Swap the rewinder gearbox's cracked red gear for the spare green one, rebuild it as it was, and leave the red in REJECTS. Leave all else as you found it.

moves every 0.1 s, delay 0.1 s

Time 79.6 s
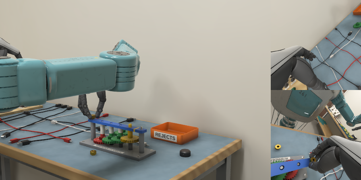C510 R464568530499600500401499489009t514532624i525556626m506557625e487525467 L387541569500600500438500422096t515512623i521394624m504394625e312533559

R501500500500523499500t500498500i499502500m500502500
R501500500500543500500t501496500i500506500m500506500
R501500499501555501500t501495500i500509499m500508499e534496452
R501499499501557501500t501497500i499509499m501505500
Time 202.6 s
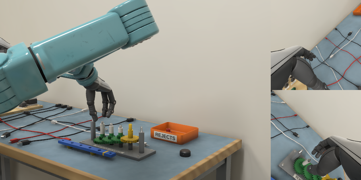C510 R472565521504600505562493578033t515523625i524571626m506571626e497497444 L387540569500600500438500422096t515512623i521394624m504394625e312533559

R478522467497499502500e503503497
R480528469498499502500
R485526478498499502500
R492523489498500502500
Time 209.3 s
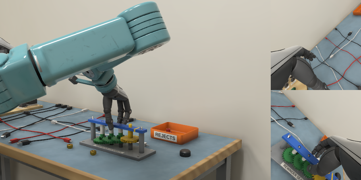C510 R484572514500600500561500579033t515523625i524571625m507572626e502500433 L387541569500600500438500422096t515512623i521394624m504394625e312533559

R498477500500493500500t501505499i499498500m500497499
R494476500500487500500t500502500i500498500e499489487
R480485501500483500500i500499500m500499500e498492495
R463497502500481500500t500496500i500502500m500502500e496494506
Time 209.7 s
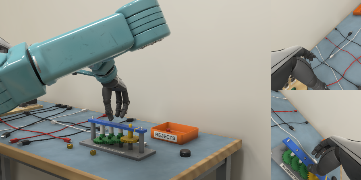C510 R483563514500600500553500585028t515526624i524569625m507569625e502496430 L387541569500600500438500422096t515512623i521394624m504394625e312533559

R453508503500481500500t500497500
R450514504500482500500t500501500i500499500m500499500
R450518504500482501500
R452520503500481501500
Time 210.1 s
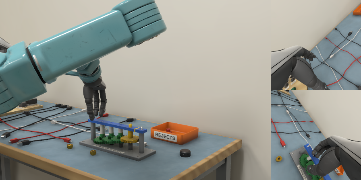C510 R466565516501600500529500596032t515523624i524570625m507570625e500496435 L387541569500600500438500422096t515512623i521394624m504394625e312533559

R462524502500481501500e496511521
R474528501500482501500e499514516
R487526501501484500500
R496521500501487500500
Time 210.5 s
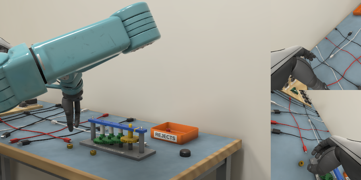C510 R449575517500600500502500600028t515525624i524568625m507568625e498500444 L387540569500600500438500422096t515512623i521394624m504394625e312533559

R500511500
R500504500500498501500
hold
R500500500500500500500
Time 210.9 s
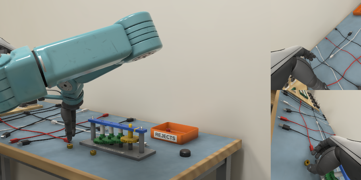C510 R448580517500600501490499600028t515526624i524568625m507568625e499504445 L387540569500600500438500422096t515512623i521394624m504394625e312533559

hold
hold
R500505499
R499510498t500503500i500497500m500497500
R499514498t500505500i500495500m500495500
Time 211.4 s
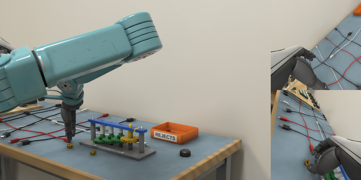C510 R448581517500600501490499599028t515526624i524568625m507568625e499505445 L387540569500600500438500422096t515512623i521394624m504394625e312533559

R499515499i500495500m500495500
R500513500t500504500i500495500m500495500
R500508500t500504500i500495500m500495500
R500504500t500504500i500495500m500495500
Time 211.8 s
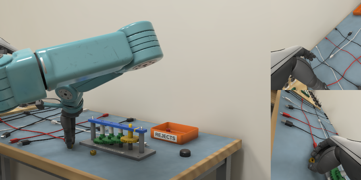C510 R448587516500600500490500600017t515530624i524563625m507563625e500510446 L387541569500600500438500422096t515512623i521394624m504394625e312533559

Rt500504500i500494500m500495500
Rt500499500i500494500m500500499
Rt500507498i499497499m500497499
Rt501515495i498495497m499494497
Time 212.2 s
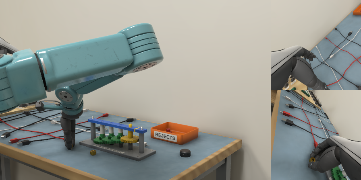C510 R448588516500600501490499600011t515532625i525557626m507559626e500510446 L387540569500600500438500422096t515512623i521394624m504394625e312533559

Rt502516495
Rt502514496
R500497500499496500500t502514496i499493498m500493497
R500491500499489500500i499492498e498482496
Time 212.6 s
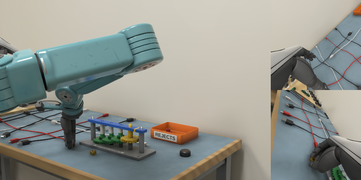C510 R448588516500600501490499600008t515535624i524558625m506558625e500510447 L387541569500600500438500422096t515512623i521394624m504394625e312533559

R502485501500483500500i498491497m500492497
R504481502500479500500
R506480504500477500500t502515495
R509479508501478499500t502517494i498491497e497487495
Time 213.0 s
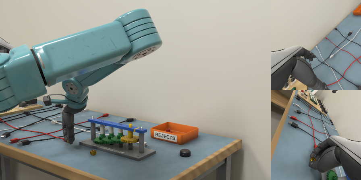C510 R449583517500600499469501595008t515535624i524558625m506558625e498501445 L387541569500600500438500422096t515512623i521394624m504394625e312533559

R511479511501480499500t502519493i498490496m500491496e509513491
R513481511500481500500e514531493
R515478511499478500500e511533498
R518473514499473499500e504527507
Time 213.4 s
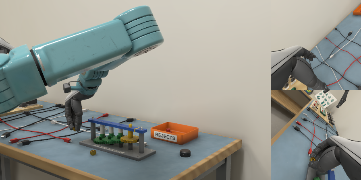C510 R453574521500600500442500582007t515535624i524557625m507558625e500503442 L387540569500600500438500422096t515512623i521394624m504394625e312533559

R520471516500469500500e496518518
R520472516500467500500
R518481514500467500500
R514497511500467499500
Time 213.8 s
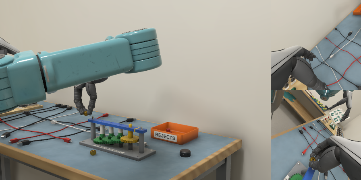C510 R461562527500600500414500551007t515535624i524557625m507558625e499512448 L387540569500600500438500422096t515512623i521394624m504394625e312533559

R509509507500469499500
R504513503500474499500
R501510501500482499500
R501505500500491499500e493500508
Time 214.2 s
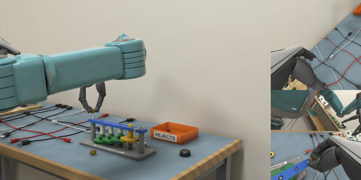C510 R465563530499600500400499509007t515535624i524557625m507558625e492518461 L387541569500600500438500422096t515512623i521394624m504394625e312533559

Re497496504
hold
hold
R499501500
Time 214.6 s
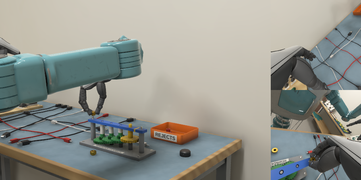C510 R465564530500600500400500501007t515535624i524557625m507558625e490517463 L387540569500600500438500422096t515512623i521394624m504394625e312533559

R499502501
R499503500
R500504500
R500505500
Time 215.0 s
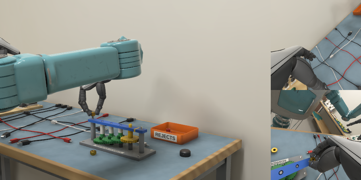C510 R465565530500600500400500501007t515535624i524557625m507558625e490518463 L387541569500600500438500422096t515512623i521394624m504394625e312533559

R500505500
R500502500500505500500
R501500500500514500500
R501500500500530500500
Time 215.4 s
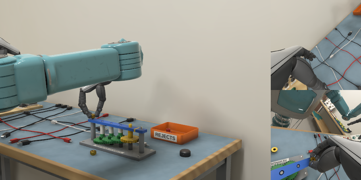C510 R465567530500600500400500504007t515535624i524557625m507558625e491518463 L387541569500600500438500422096t515512623i521394624m504394625e312533559

R501500500501545500500e526487460
R501500499501552501500
R500499499501552501500e514470465
R500499500501547501500e503462477
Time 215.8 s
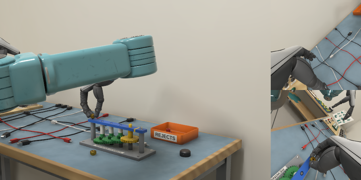C510 R465567530501600500418501557007t515535624i524558625m507558625e499514449 L387540569500600500438500422096t515512623i521394624m504394625e312533559

R500499500501541501500e493456487 Le500501500
R500499499500537501500
R499499499500534501500
R499499499500533501500e479465506
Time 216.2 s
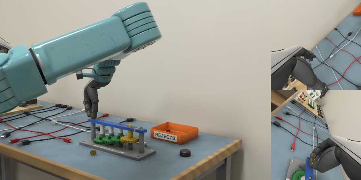C510 R465567530501600500466500594007t515535624i524558625m507558625e497497443 L387540569500600500438500422096t515512623i521394624m504394625e312533559

R499500499499533501500t504518493e487483507
R499500500499537501500e494499510
R499500500500544500500
R499500500500551500500
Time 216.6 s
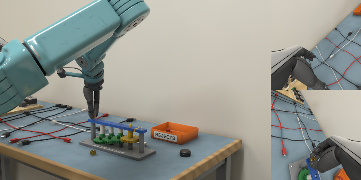C510 R465567530500600499514501599007t515535624i524558625m507558625e492489446 L387541569500600500438500422096t515512623i521394624m504394625e312533559

R499500501500554500500
R499500501500555500500e478511536
R500500501500556500500e480521537
R500500501500556500500
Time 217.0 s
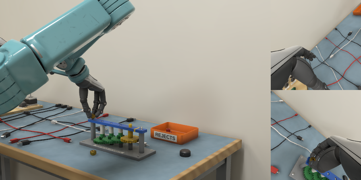C510 R465567530500600500577500563008t516535624i524557625m507557625e483489458 L387540569500600500438500422096t515512623i521394624m504394625e312533559

R500500501499556500500
R500500501500556500500
R500500501500555501500e480533528
R500499501500555501500e487547525
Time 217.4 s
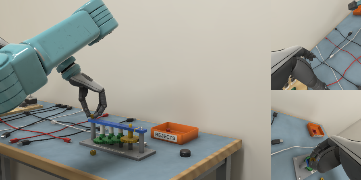C510 R465567530500600501599500489008t515534624i524556625m507557625e472496472 L387540569500600500438500422096t515512623i521394624m504394625e312533559

R501500500499556501500e480536522
R501501500499546501500e476515516
R500500500500525500500
hold
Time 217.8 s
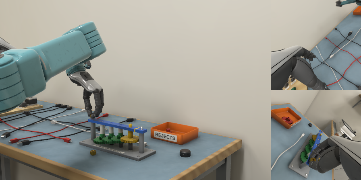C510 R464567530501600500566500425008t515534624i524556625m507558625e465509481 L387541569500600500438500422096t515512623i521394624m504394625e312533559

hold
hold
R500500500500500500500
hold
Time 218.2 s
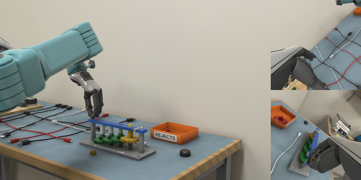C510 R464567530501600501561500421008t515534624i524556625m507558625e464509481 L387540569500600500438500422096t515512623i521394624m504394625e312533559

hold
hold
R501500500499500502500t504518494i498493498
R501500500499499502500t502508498i499497499m500496498
R501500500499498502500t500499500i500500499m500501500
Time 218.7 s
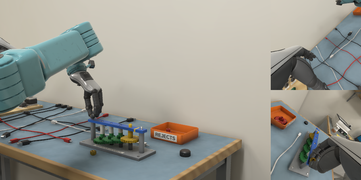C510 R464567530502600501561500421008t515534624i524556625m507558625e464509481 L387540569500600500438500422096t515512623i521394624m504394625e312533559

R500501500499494502500t500499500i500501500
R500501500499476501500t500499500i500502500m500502500e516502493
R499500500499455501500t500499500i500502500m500502500e528500486
R499500500499445501500t500497500i500504500m500503500e531487478
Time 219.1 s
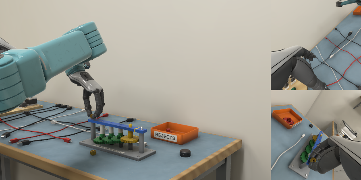C510 R465567530501600500578500438013t514532624i524558625m507561626e466509480 L387541569500600500438500422096t515512623i521394624m504394625e312533559

R499499499500443500500t500494499i500506500m500506499
R499500498500443500500t501495500m500504500e531481471
R499501498499443500500t501498500i500504500e535493468
R500500499499443500500
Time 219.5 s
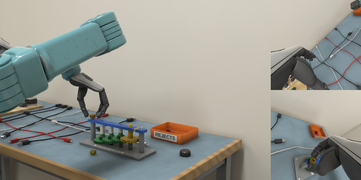C510 R465567530500600500599500516023t515527624i524564625m507566625e479503470 L387541569500600500438500422096t515512623i521394624m504394625e312533559

R499500499500443500500t500501500
R499500499500443500500e533504459
R500500499500444500500
R501499499500446500500
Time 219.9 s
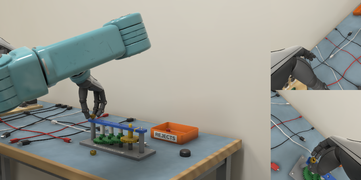C510 R464567530501600500555500583023t515527624i524565625m507566626e494504454 L387540569500600500438500422096t515512623i521394624m504394625e312533559

R501500499500449500500e517509472
R501500501500453500500
R501500501500457501500
R501500501500459500500
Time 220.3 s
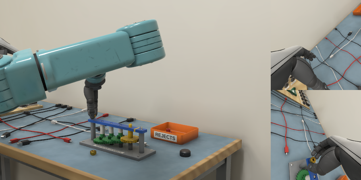C510 R464567530501600500487500599023t515527624i524565625m507566626e501507442 L387541569500600500438500422096t515512623i521394624m504394625e312534559

R502501501500458500500e503534506
R501501501500456499500e498546516
R501502501499452499500t500504500i500497500m500494499e490542525
R501501500499447499500
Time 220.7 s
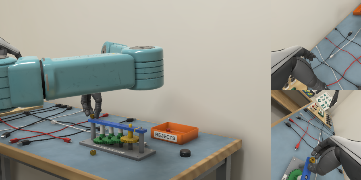C510 R465567530500600500432500573023t515527624i524565625m507566626e502520444 L387540569500600500438500422096t515512623i521394624m504394625e312533559

R500501500500444500500t500504501i500496501m500494500
R500501501500443500500t500504500i500496500m499500500
R500500500500453499500t500504500i500495500m500501500
R500499500500475499500t500506500i500499500
